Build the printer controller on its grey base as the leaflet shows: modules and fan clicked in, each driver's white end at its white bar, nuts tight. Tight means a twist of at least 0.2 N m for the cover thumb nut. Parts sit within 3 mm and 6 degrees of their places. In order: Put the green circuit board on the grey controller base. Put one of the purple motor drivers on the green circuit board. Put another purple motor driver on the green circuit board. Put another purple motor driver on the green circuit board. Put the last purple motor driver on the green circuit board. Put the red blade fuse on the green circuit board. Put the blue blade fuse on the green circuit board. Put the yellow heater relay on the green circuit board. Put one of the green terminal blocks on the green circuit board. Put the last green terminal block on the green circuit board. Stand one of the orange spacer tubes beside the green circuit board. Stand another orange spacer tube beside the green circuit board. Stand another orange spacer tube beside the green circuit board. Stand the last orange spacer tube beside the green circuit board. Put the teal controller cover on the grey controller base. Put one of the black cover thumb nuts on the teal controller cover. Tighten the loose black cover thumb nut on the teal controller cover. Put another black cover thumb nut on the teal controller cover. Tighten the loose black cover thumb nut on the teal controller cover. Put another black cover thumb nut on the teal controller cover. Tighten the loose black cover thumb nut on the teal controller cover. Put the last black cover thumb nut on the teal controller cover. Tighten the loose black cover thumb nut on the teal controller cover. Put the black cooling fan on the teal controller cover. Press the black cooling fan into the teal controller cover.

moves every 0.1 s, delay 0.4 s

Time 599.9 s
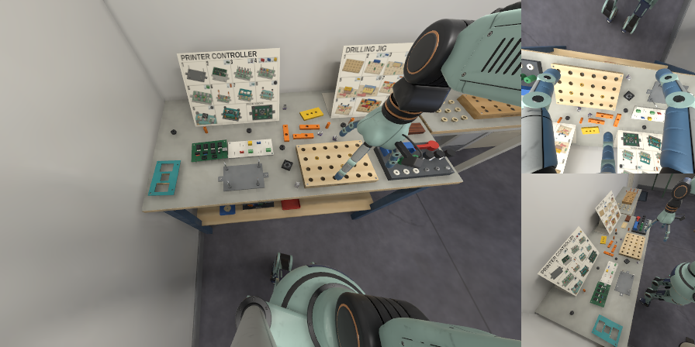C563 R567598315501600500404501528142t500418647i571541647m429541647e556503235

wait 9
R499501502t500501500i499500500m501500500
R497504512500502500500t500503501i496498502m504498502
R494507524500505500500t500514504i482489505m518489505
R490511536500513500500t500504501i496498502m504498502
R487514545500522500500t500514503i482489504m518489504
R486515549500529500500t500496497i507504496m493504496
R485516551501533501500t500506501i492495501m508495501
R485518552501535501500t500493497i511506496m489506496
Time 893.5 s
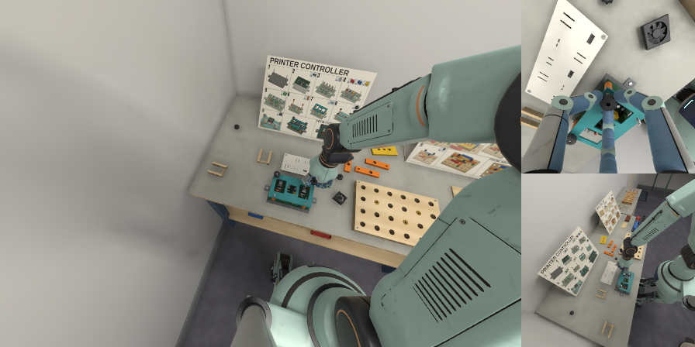C563 R552648320499600500484500401021t500482646i516509646m484509646e555514270

hold
hold
hold
R500502500
R500503500500504499500
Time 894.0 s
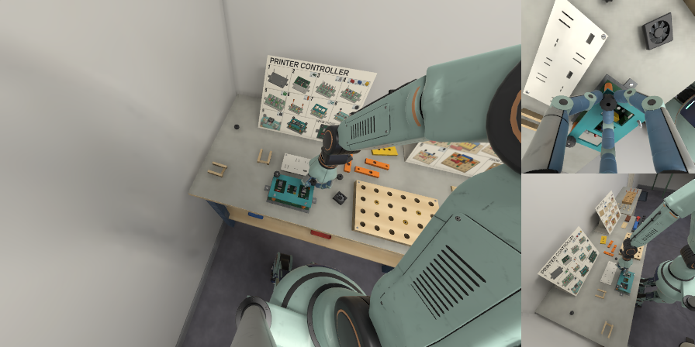C563 R552649320499600500484500401021t500482646i516509646m484509646e555515271

R500503499500525499500
R499502499500547500500
R499500499500557500500
R499500499500560500500i489497496
R499501500500559500500
R499501500500558501500
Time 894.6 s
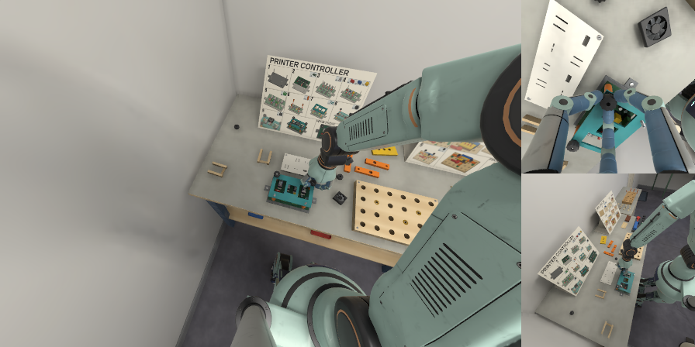C563 R552650320500600500468500405021t500482646i516509646m484510646e555515272

R500500500500559501500
R500501500499560500500
R500501501499560500500
R500500501500560500500
R500501500500560500500
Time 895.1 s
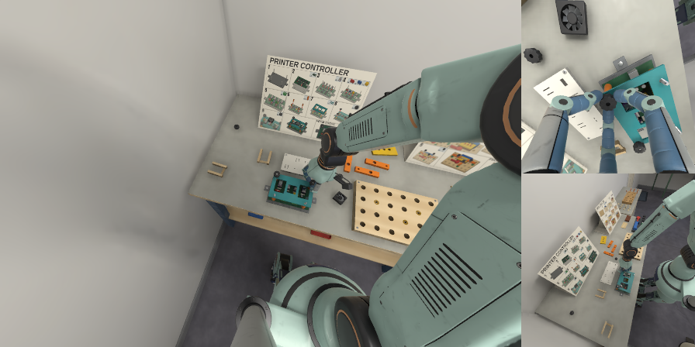C563 R552650320500600500401500485021t500482646i516509646m484509646e555515272

R501501500500560501500
R501501500500560501500
R501501500500560500500
R501501500500560500500
R501501500500560500500
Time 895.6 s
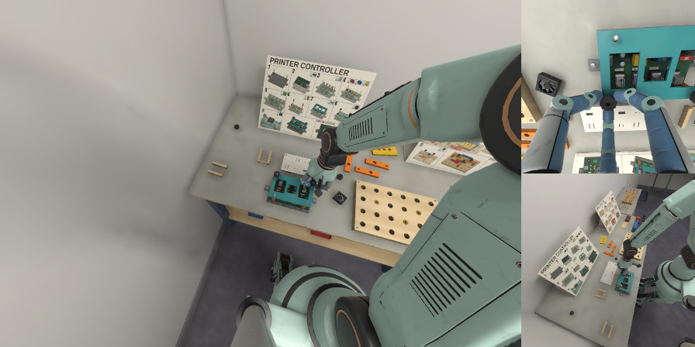C563 R552650320500600500443500582021t500482646i516509646m484510646e555515272

R501501500500561500500
R501501499500560500500m508493496
R501501499500560500500
R501501499500560501500
R501501499500560501500
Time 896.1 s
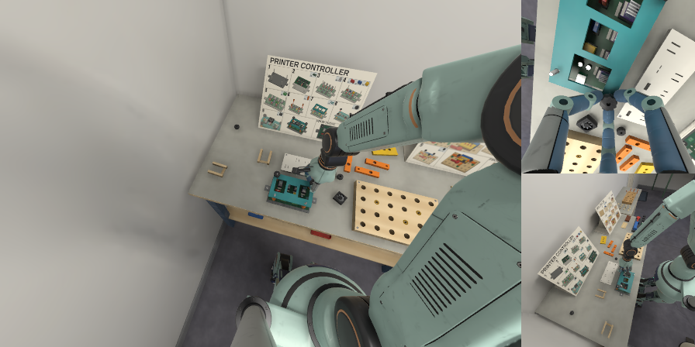C563 R553650319500600500549500587021t500482646i516509646m485510646e555515272

R501501499499559500500
R500501498499560500500
R500501498499560500500
R500501498499560500500
R500501499500556500500t500507497i492498496m506495497
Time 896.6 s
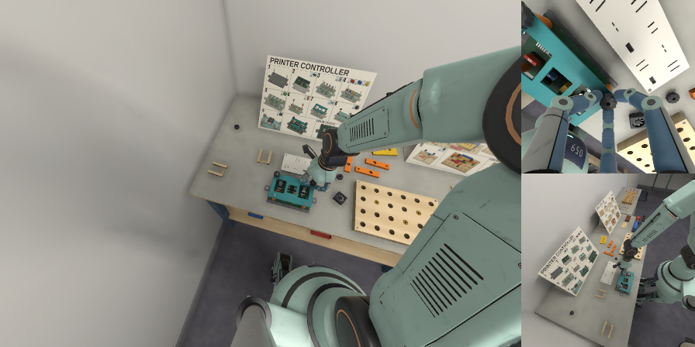C563 R552650319500600501600500493021t500482646i516509646m485509646e555515271

R500500499500535500500t500502499i497499499m502498499
R500500498500513500500t500499500i501501500m499501500
Rt500497500i503502500m497502500
Rt500496500i504503500m496503500
Rm497502500
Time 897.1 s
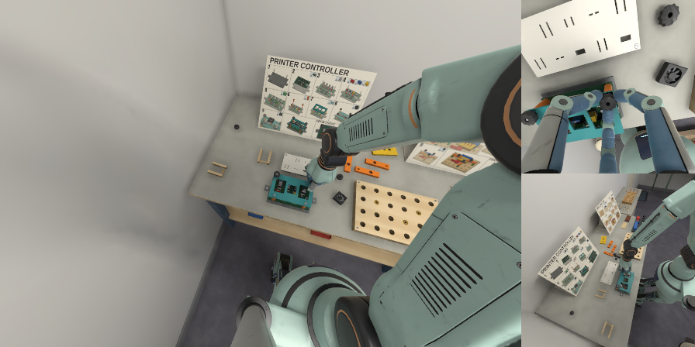C563 R552650319500600501540500408021t500482646i516509646m484509646e555515271

hold
Rt500499500
Rt500499500i501501500m499501500
Rt500499500m498501501
hold
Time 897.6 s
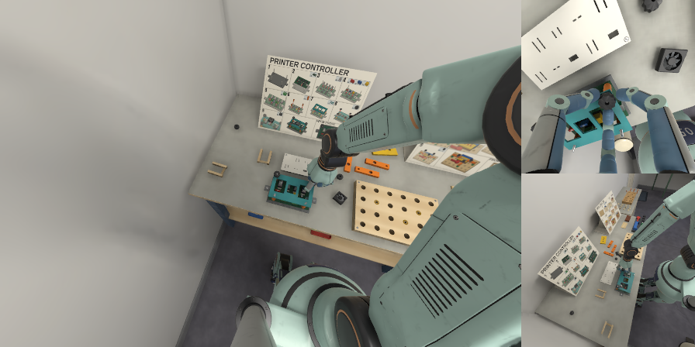C563 R552650319500600501529501404030t500477647i520511646m481511646e555515271

hold
R500498500500475500500
R500496500500450500500
R501497500500441500500
R501499501500441500500
R501500501500441500500
R500500500500441500500
R500500500500440500500
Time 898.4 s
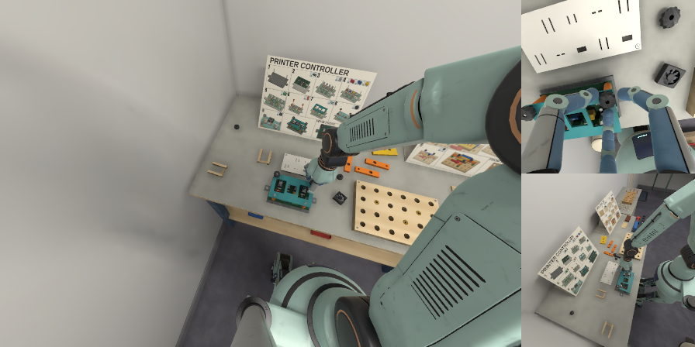C563 R552650319500600500561500421033t500475647i522512646m479512647e555515271

R500500501501440500500
R500500501501440500500
R500500500500440500500
R500500501500441500500
R500500501500441500500
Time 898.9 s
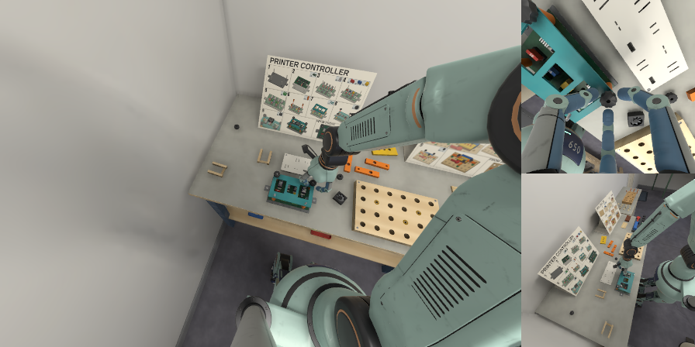C563 R553649319500600500598500520033t500475647i522512646m479512647e555515271

R500500500500440499500
R500500500500441499500
R499500500500441500500
R499500500500441500500
R499500500500440500500
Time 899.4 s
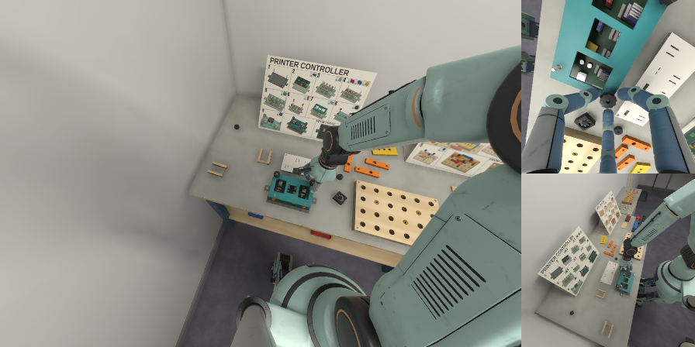C563 R553649320500600500524500597033t500475647i522512646m479512647e555515271

R500500500500440500500
R500500500500440500500
R499500500501440500500
R499500499501442500500
R500500499500441500500
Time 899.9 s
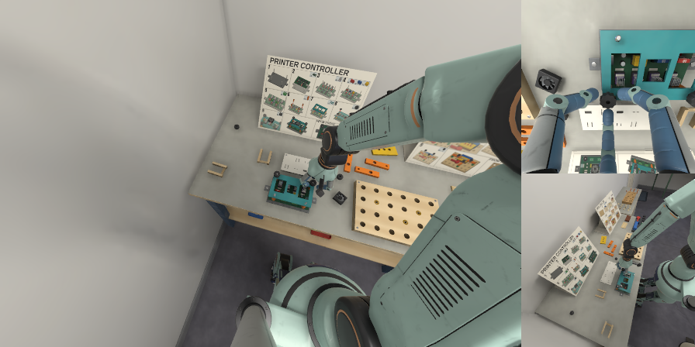C563 R552649320500600500423500564033t500475647i522512646m479512647e555515271

R500500500500440499500
R500500500501441499500
R500500499500440500500
R500500499500444500500t500505500i496498500m504497500
R500500500500466500500
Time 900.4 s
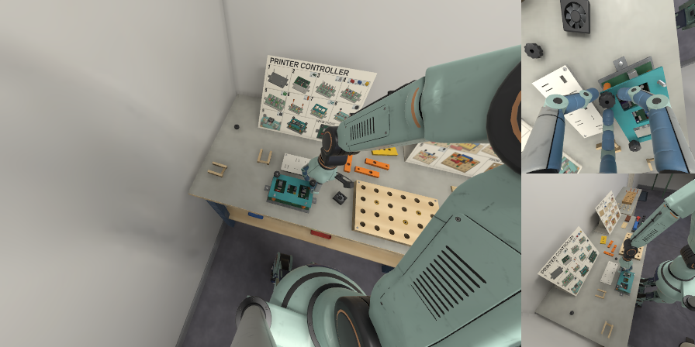C563 R552649319500600500409500458033t500475647i522512646m479512647e555515271

R500500500500487500500t500505500m505497500
Rt500501500i496498500m505497500
Ri496498501m505498500
Rt500499499i496498500m505497499
Rt500504499i498499499m503498499
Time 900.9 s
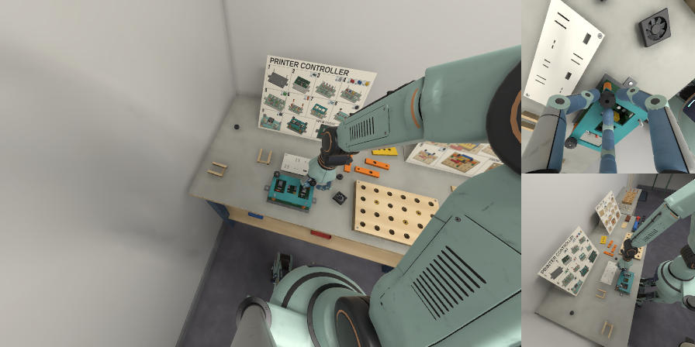C563 R552649319500600500482500402028t500479647i519511646m481511647e555515271

Rt500508497i494497496m507496496
Rt500511496i490495494m511495494
Rm512494494
R500500500500504500500i490494495m511494494
R500500500500525500500
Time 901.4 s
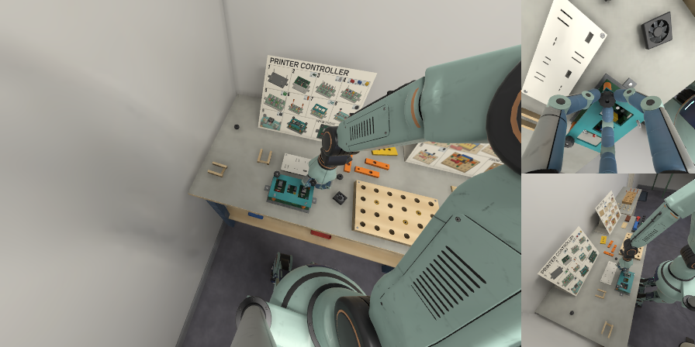C563 R552649319500600500484500401022t500479647i517509647m485508647e555515271

R500500500500547500500
R500500500500557500500
R500500500500560500500
R501500500500561500500
R501500500500560500500
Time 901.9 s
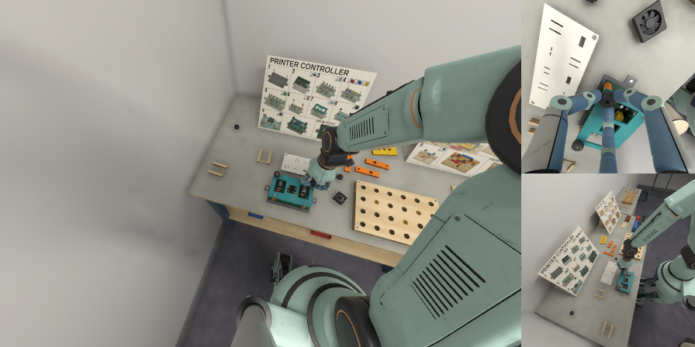C563 R552649319500600500460500408020t500480646i516508646m486509646e555515271

R501500500499559501500
R501500500499559501500m510492494
R501500500500559500500
R501500499500560500500
R501500499500559500500
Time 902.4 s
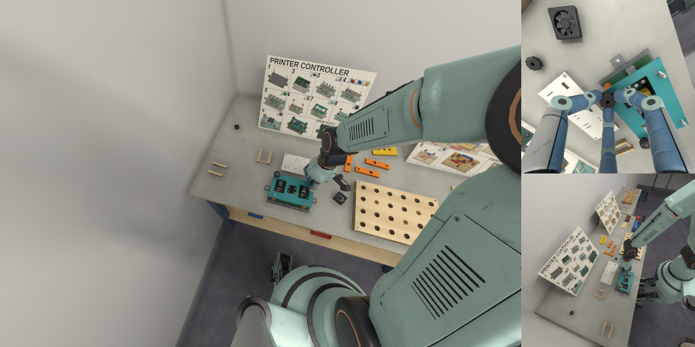C563 R552649320500600501400500496020t500481646i516509646m486509647e555515271

R501500499499559501500
R501500499500559501500
R501500499500559500500
R500500499499560500500
R500500499499560500500
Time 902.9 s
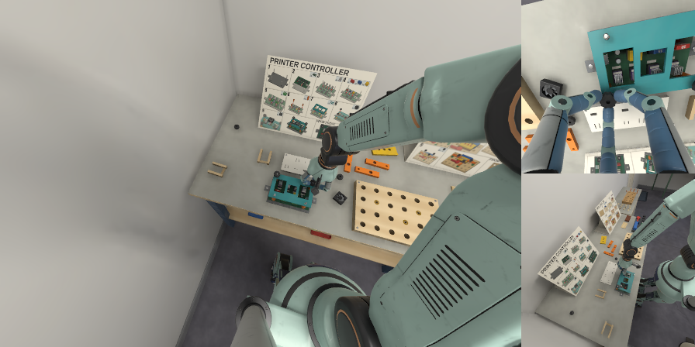C563 R553649320500600500454500589020t500481646i516509646m485509647e555515271

R500500499500560500500
R500500499500560500500i488495494m509491494
R500500499500559500500
R500500499500560500500
R500500499500559500500
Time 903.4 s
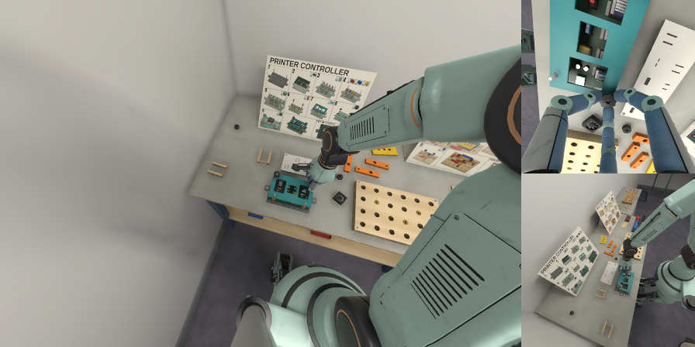C563 R553650319500600500559500581020t500481646i516509646m486509646e555515271

R500500499500560500500
R499500499500558500500
R499500499500560500500
R499500499500559500500
R499500500500556500500t500507497i492496496m507494496
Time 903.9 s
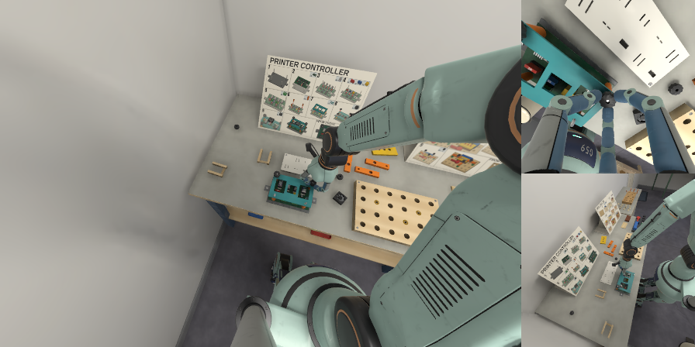C563 R553650319500600500598500482020t500481646i516509646m485508646e555515271

R500499500500534500500t500502499i497499499m502498499
R500499500500513500500t500499500i501501500m499501500
R500499500t500497500i503502500m497502500
Rt500496500i504503500m496502500
hold
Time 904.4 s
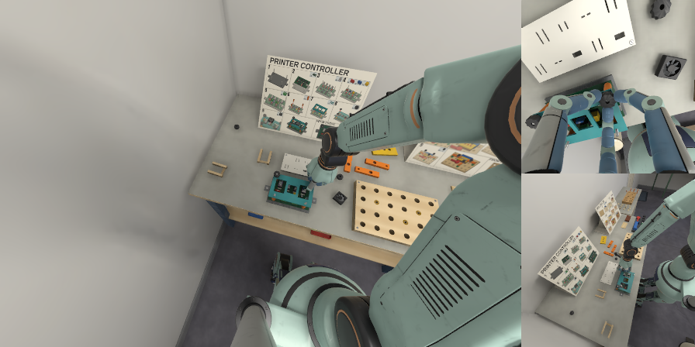C563 R552650319500600500533500406021t500480646i516509646m485508646e555515271

Rm496502500
Rm497502500
Ri501501500
hold
hold
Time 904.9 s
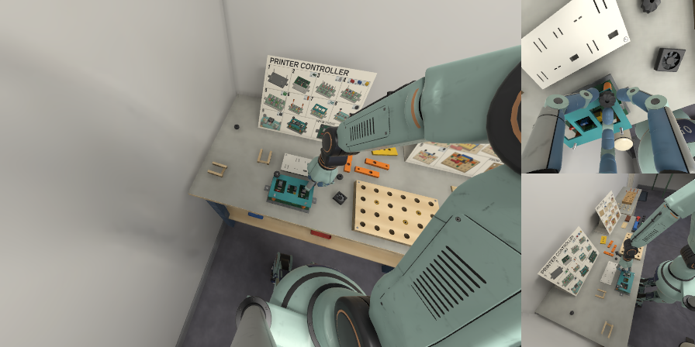C563 R552649319500600500528500404030t500476647i520512646m481510646e555515271

R500500500500475500500
R500501500500450500500
R501501500500442500500
R501500500500441500500
R501500500500441500500
R500500500501440500500
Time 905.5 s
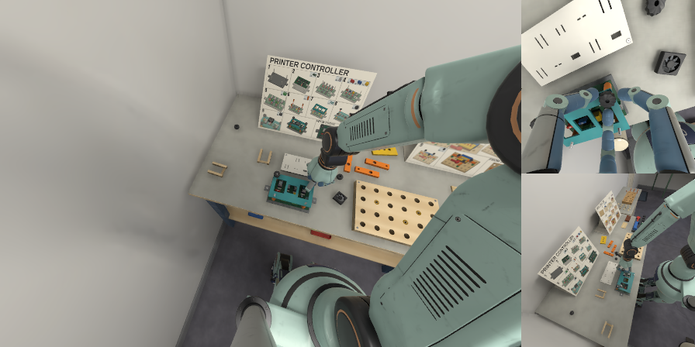C563 R552649319500600500543500410033t500475647i521513646m479512646e555515271

R500500500501441500500
R500500501500440500500
R501500501500440500500
R501500501500440500500
R500500500500441500500
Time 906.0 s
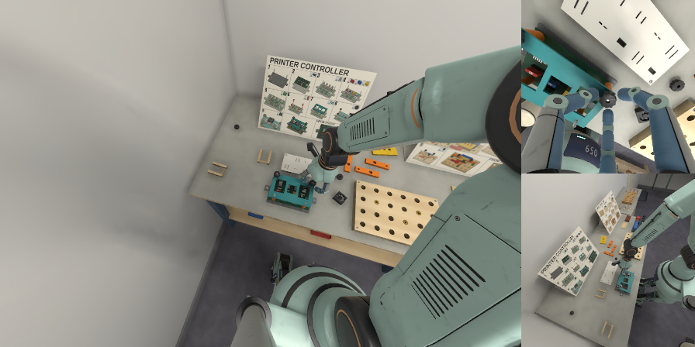C563 R553650319500600500600500498034t500475647i521513646m479512646e555515271

R499500501500440500500
R499500501500440500500
R500500500500441500500
R500500500501440500500
R499500500501440500500
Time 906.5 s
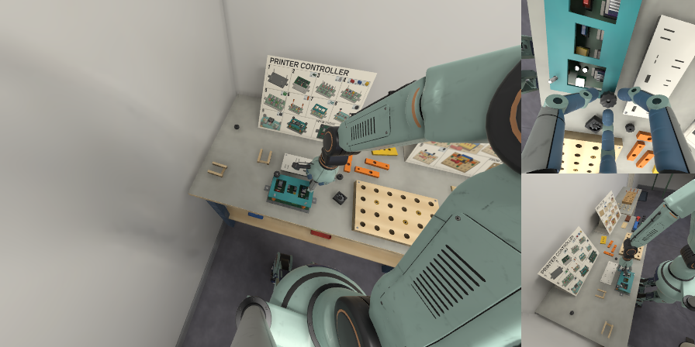C563 R553650319500600500545500589034t500475647i521513646m479512646e555515271

R499500500500441499500
R499500500500440499500
R499500500500440500500
R500500499500441500500
R500500499501441500500
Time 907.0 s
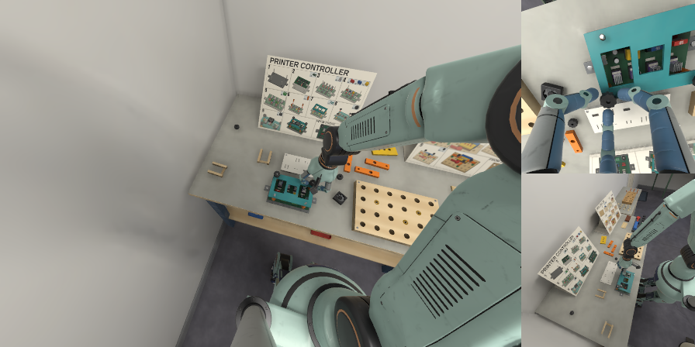C563 R552649320499600500440499580034t500475647i521513646m479512646e555515271

R500500499501440500500
R500500500500441499500
R500500500500441499500
R500500499500441500500
R500500499500444500500t500505500i497498500m504498500
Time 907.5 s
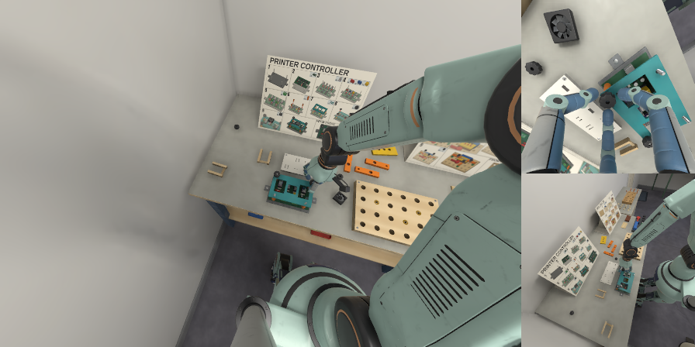C563 R552649319500600500402500480034t500475647i521513646m479512646e555515271

R500500500501466500500
R500500500501487500500t500505500i497498500m504498500
R500500500500498500500t500501500i497498500m504498500
Ri497498500m504498500
Rt500500499i497498500m504498500
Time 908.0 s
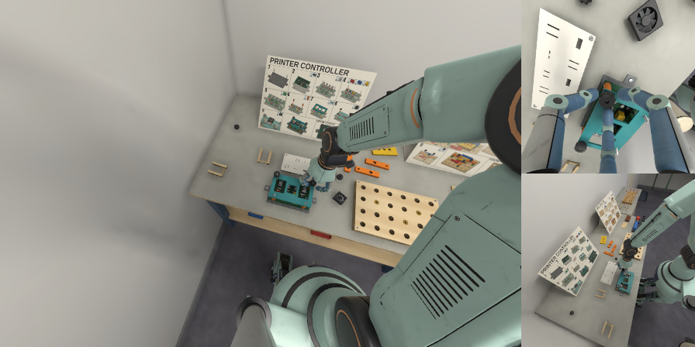C563 R552649319500600500473500404032t500476647i521512646m479512646e555515271

Ri496498500m501500500
Rt500504499i498499499m503498499
Rt500508498i494497497m507496496
Rt500508497i493496496m508495495
R500500500500504500500
R500500500500525500500m507496496
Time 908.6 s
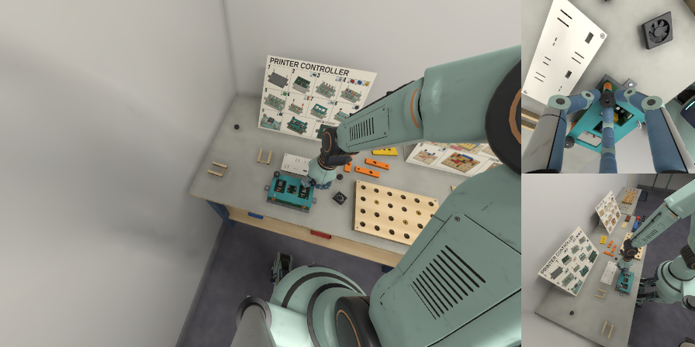C563 R552649319500600500484500401023t500479647i516509647m484509647e555515271

R500500500500547500500t500506498
R500500500500557500500m507495497
R500500500500559500500t500507497i492496496m509494496
R500500500500559501500t500508496i490495495m510493495
R500500500500559501500t500509496
R501500500499560500500
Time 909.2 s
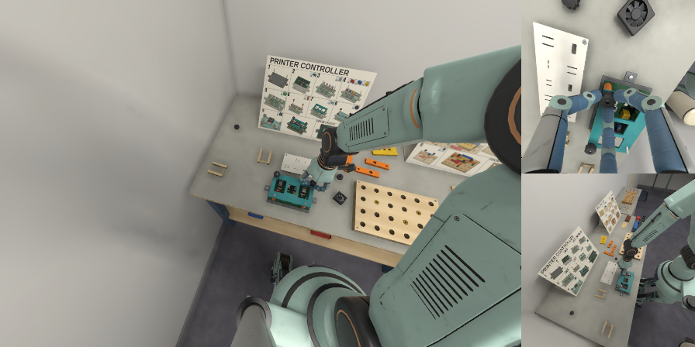C563 R552650319500600500440500420021t500480646i516509646m485509646e555515271

R501500500499560500500
R501500500500560501500t500508497
R501500500500560501500
R501500500499559500500
R501500499499559500500
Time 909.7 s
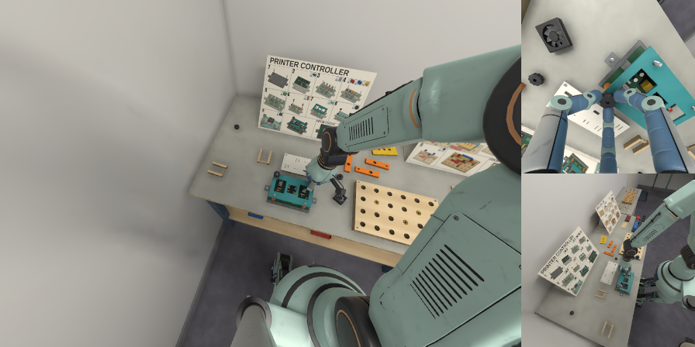C563 R552650320500600500402500518021t500481646i516509646m485509646e555515271

R501500499500559500500
R501500499500560500500
R500500499500560500500
R500500499500559501500i489495495m509491495
R500500499500559501500
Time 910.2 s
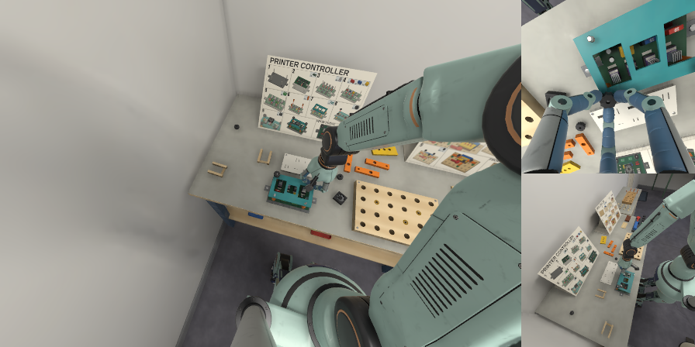C563 R553650320500600500473500596021t500481646i516509646m486509646e555515271

R500500499500559500500
R500500499500559500500
R500500499500560500500
R500500499500559500500
R500500499500559500500
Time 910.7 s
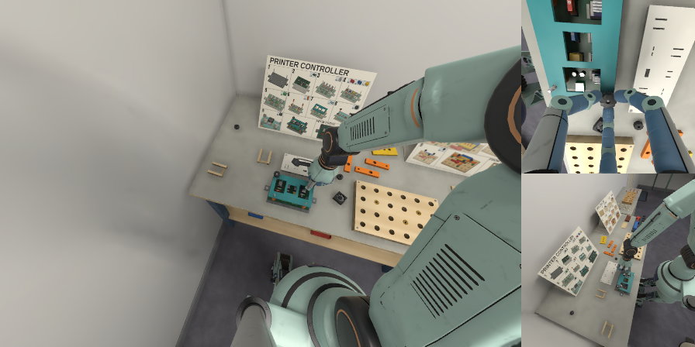C563 R553650319500600500576500565021t500481646i516509646m486509646e555515271

R499500499500560501500
R499500499500559501500
R499500500499560500500
R499500500499555500500t500506497i491497496m507495496
R500500500500536500500t500502499i497499499m502498499
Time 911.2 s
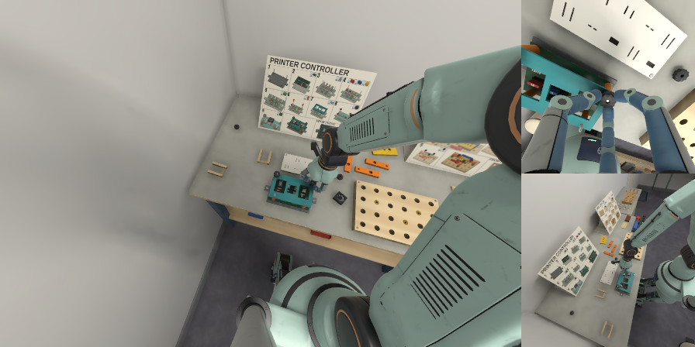C563 R553650319500600500592500461021t500481646i516509646m486508646e555515271

R500499500t500499500i501501500m499501500
Rt500497500i503502500m497502500
R500499500500500500500t500496500i504503500m496502500
R500500500
Rm496502500
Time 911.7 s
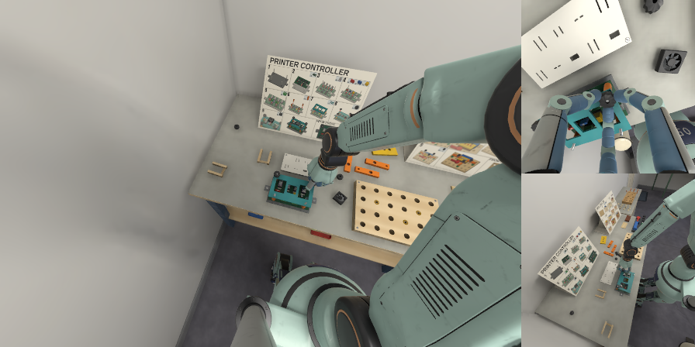C563 R552650319500600500529500404022t500480647i516509646m485509646e555515271

hold
Ri501501500
Rm498501500
hold
hold
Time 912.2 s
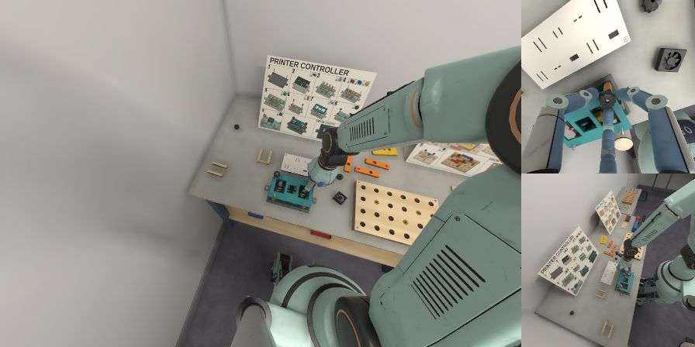C563 R552650319500600500529500404031t500475647i521512646m481511646e555515271

R500500500500475500500
R501500500500450500500
R501500500500442500500
R501500500501440500500
R500500500501440500500
R500500500500440500500
R501500500500441499500
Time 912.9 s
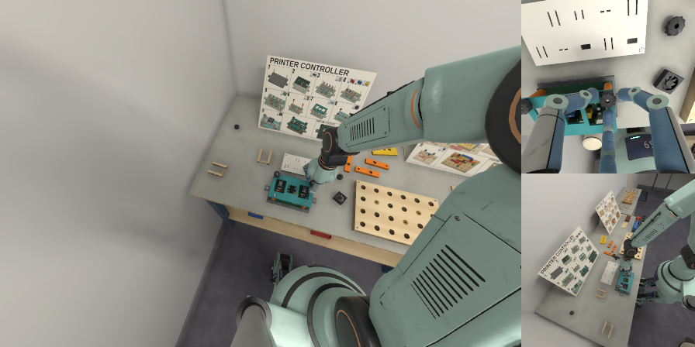C563 R552650319500600500569500428034t500475647i521513646m478513646e555515271

R501500501500440500500
R500500501500440500500
R500501501500440500500
R500501500500440500500
R500500500501440500500
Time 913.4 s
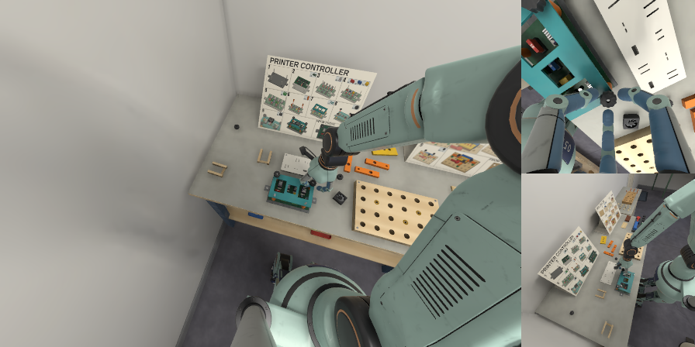C563 R553650319500600500595500531034t500475647i521513646m478513646e555515271

R500500501501441500500
R499500501500441500500
R499500500500440499500
R499500500500440499500
R499500500500440500500
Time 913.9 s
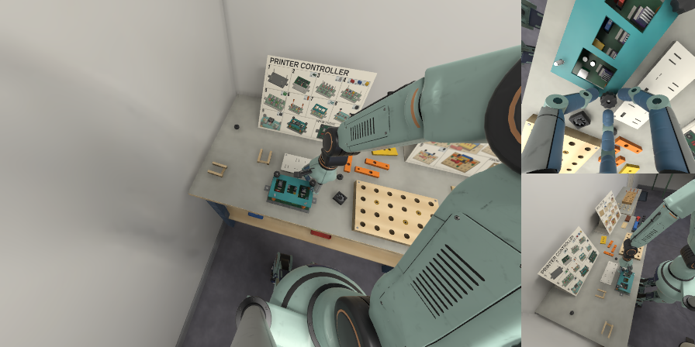C563 R553650319500600501513499599034t500475647i521513646m478513646e555515271

R500500500500441500500
R500500500500440500500
R499500500500440500500
R499500499501441500500
R500500499501441500500
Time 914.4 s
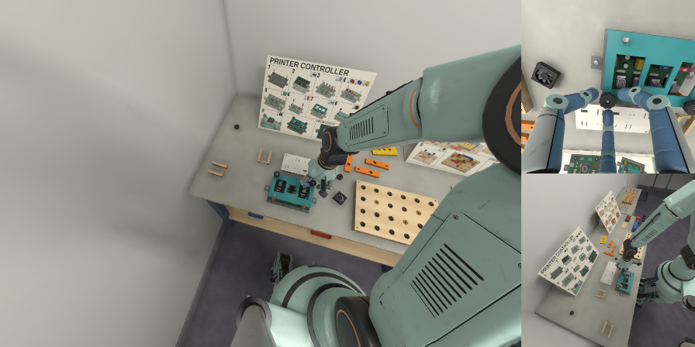C563 R552650320500600500417500555034t500475647i521513646m478513646e555515271

R500500499500440499500
R500500500500442499500
R500500500500441500500
R500500499500445500500t500505500i497498500m504498500
R500500499501466500500
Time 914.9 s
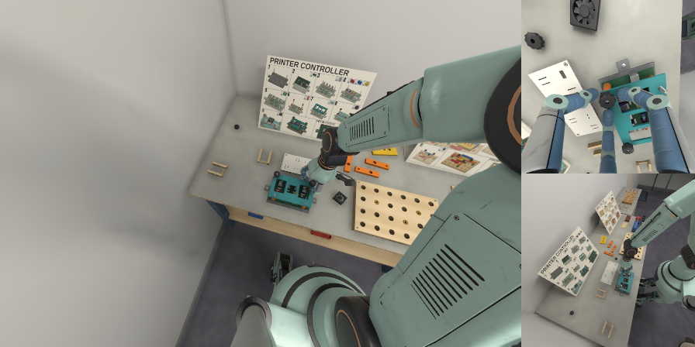C563 R552650319500600500415500448034t500475647i521513646m478513646e555515271

R500500500501488500500t500505500i497498500m504498500
R500500500500498500500t500501500i497498500m504498500
Ri497498500m504498500
Rt500500499i497498500m504498500
Ri496498500m504497500
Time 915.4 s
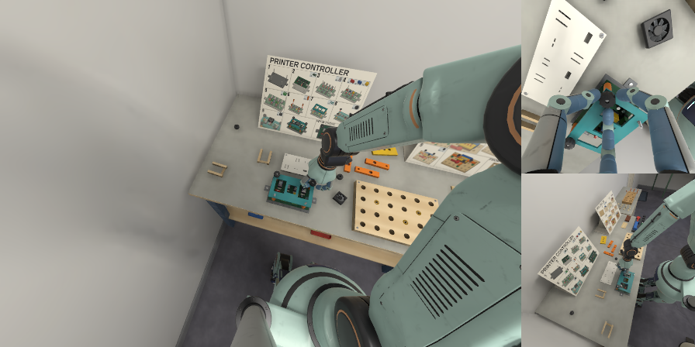C563 R552650319500600500484500401028t500479647i519511646m481511646e555515271

Rt500503499i499499499m501499499
Rt500507498i495497497m505497497
Rt500510497i491495495m509495495
R500500500500504500500t500510496i490494495m511494494
R500499500500525500500
R500500500500547500500i490494495
R500500500500558500500m509493495
